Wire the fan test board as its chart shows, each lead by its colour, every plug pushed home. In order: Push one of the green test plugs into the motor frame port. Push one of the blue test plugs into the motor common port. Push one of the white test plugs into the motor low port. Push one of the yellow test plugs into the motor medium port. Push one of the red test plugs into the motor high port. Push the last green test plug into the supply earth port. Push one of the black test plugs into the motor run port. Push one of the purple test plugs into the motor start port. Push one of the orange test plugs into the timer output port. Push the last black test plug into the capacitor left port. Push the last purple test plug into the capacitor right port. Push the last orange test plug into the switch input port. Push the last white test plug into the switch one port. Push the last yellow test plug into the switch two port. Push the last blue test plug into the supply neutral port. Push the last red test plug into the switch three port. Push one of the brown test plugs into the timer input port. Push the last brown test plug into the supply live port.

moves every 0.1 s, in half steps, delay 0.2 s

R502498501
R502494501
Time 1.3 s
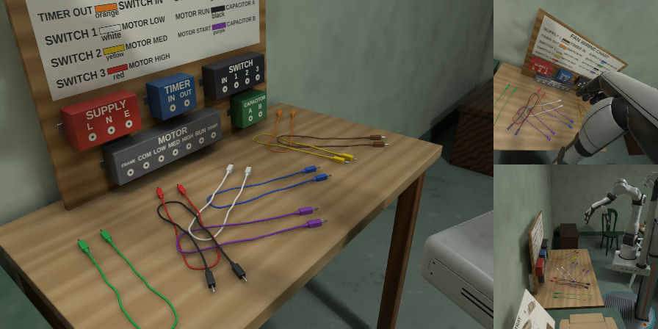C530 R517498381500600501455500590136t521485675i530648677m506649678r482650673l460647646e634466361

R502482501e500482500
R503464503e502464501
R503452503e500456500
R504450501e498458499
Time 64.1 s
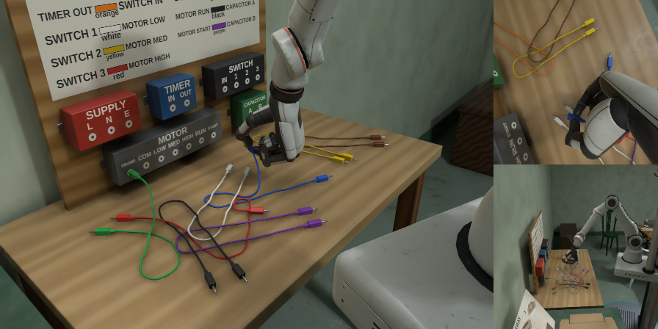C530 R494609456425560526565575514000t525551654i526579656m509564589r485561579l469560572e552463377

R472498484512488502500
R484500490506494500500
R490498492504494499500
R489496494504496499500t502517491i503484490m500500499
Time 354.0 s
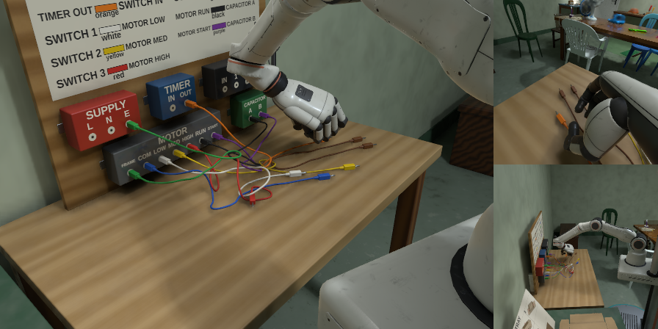C530 R542615497520587544592499461010t524544654i525589657m509562605r486557594l470555584e537509398

R521516526500488500500
R526524530t500498500
R521526526
R512530519
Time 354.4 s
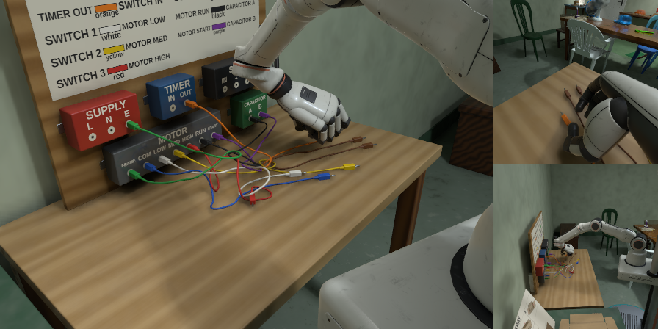C530 R545618502518588545594498465013t524542655i524591657m509562606r486557594l470555584e538512400

R509530511
R504524506
R501518503
R501512498
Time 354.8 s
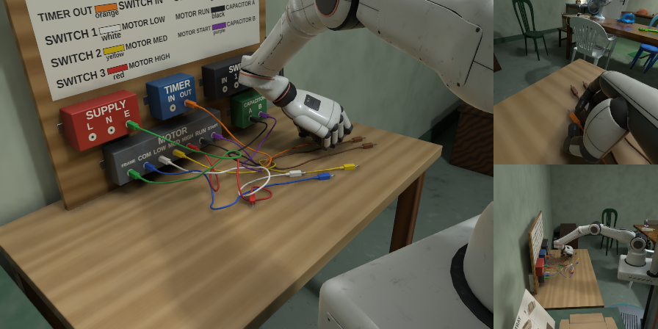C530 R547624505518588545594498465014t524542655i524591657m509562606r486557594l470555584e539519402

R501506498
Ri500501500
hold
hold
Rt500499501
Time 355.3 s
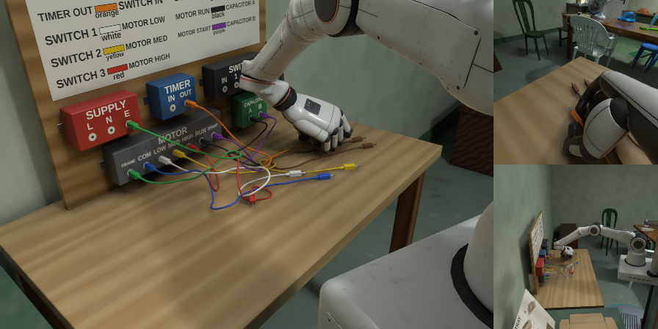C530 R547626505518587545594499466013t525542654i525592656m509562606r486557594l470555584e539521402

Rt500502501i500498501
Rt500504501i500496501
Ri500495500
Rt499504500i500495500
Ri500495500
Ri500495500
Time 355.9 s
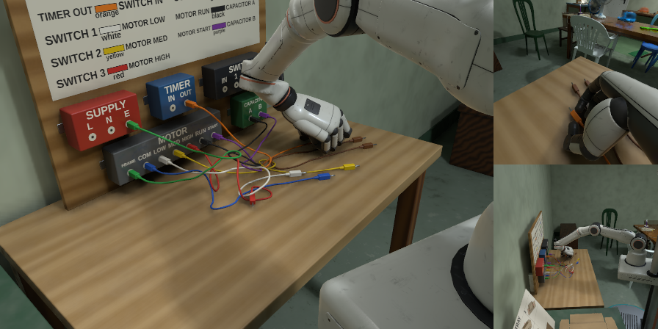C530 R547626505518587545594499466008t525545655i525588657m509562605r486557594l470555584e539520402

Rt500503500i501495500
Rt500503500i501495500
Rt500502499i501497499
Rt500509495i501491494m500500496r500500497l501501498
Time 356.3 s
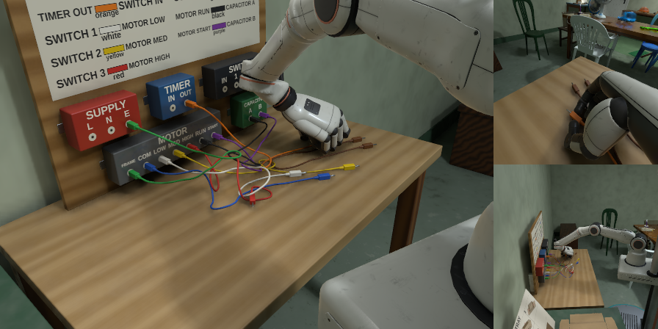C530 R547626505518587545594499466002t525548655i526582657m509562605r486557594l470555584e539520402

R503502499t501516491i503484490m500499495r500500496l501501496
Rt502518491i504483490m500500495r500500496
Rt502516494i503485493m500500495r500500496l501501496
Rt502513496i498487494m500500495r500501496l501501497
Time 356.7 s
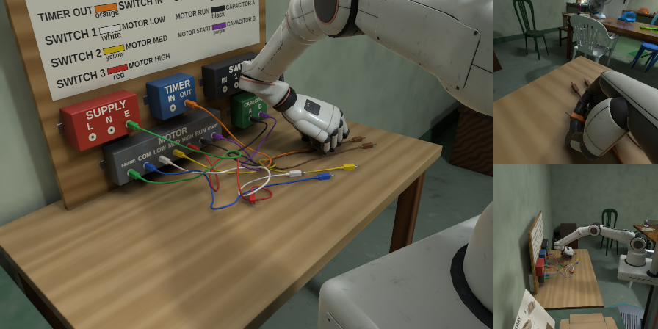C530 R547627505518588545594499466000t525552652i527579654m509561601r486557590l470556581e539521402

Rt503516493i494486492m500500496r500501496l500501497
Rt504517492i500483490m500500496r500501496l500501497
Rm500500496r500501496l500501497
Rt504519492i502481490m500500496r500501496l500501497
